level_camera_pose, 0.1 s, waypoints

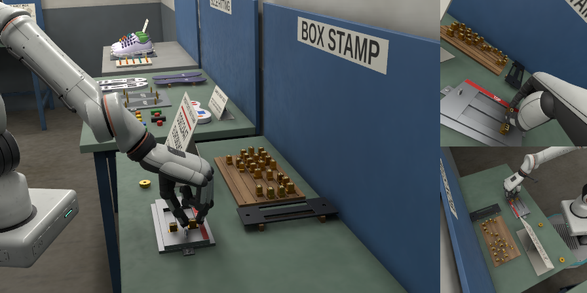R -82 520 948, 6 100 1, 99 -6 16, 2, tips 22 49 177, 23 82 178, 9 63 94, -14 59 84, -30 57 76. Base. Camera 563, -1 35 94, 100 4 0
R479630487506600501599494516002t500500500i500500500m500500500r500500500l500500500 B500500500

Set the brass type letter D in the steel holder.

R480631487505600501599495516000t501507498i501494498l501500500 B500499500
